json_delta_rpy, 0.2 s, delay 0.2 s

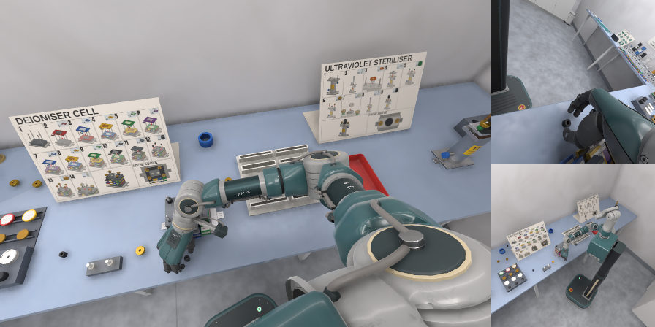R 329 55 29, 1 -1 -100, -49 87 -1, 31, tips 15 24 124, 24 70 125, 6 70 125, -10 40 66, -22 39 60. Base. Head -27 55. Camera 117 -35 718, 51 -26 -82, -45 -89 0

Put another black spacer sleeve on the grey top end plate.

{"arm": {"position": {"x": 0.1, "y": -0.5, "z": -5.2}}}
